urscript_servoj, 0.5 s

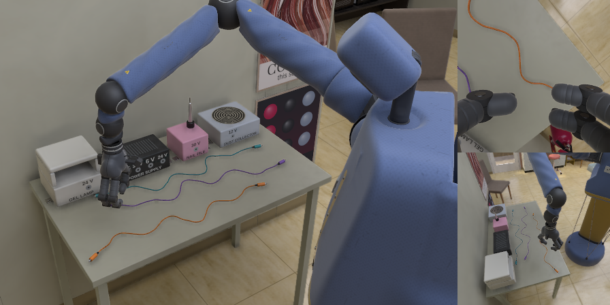R joints 109 26 -122 96 -64 15 62, 811 -131 177, -1 1 -100, -12 99 1, 35, tips 0 -30 159, 15 28 160, -15 28 160. Torso joints 726. Base. Camera 80 1024 1257, 26 -79 -56, -95 -32 2
servoj([1.9032, 0.4488, -2.1333, 1.6751, -1.1249, 0.2587, 1.0828])
rq_move(196)
set_thumb([0.000, -0.030, 0.159])
set_index([0.015, 0.028, 0.160])
set_middle([-0.015, 0.028, 0.160])
set_torso([0.726])
set_base([0.000, 0.000, 0.0000])

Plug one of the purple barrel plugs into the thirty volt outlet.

servoj([1.8069, 0.5125, -2.1816, 1.4616, -1.0930, 0.2490, 0.7428])
set_thumb([0.000, -0.029, 0.159])
set_base([0.000, 0.000, 0.0002])
